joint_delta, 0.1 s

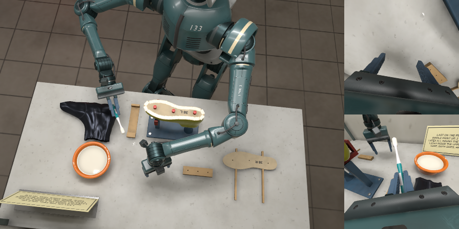R joints 43 50 -64 116 -135 26 9, 493 -62 142, 57 71 -40, 81 -58 12, 11. L joints 77 32 -86 71 -105 84 -80, 571 215 72, 6 7 -100, -87 50 -1, 85. Torso joints 401. Base. Camera 768 371 1346, -32 -18 -93, -58 81 4

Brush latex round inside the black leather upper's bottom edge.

R530477499474520552506489 L500499500499500500499500 B500500500
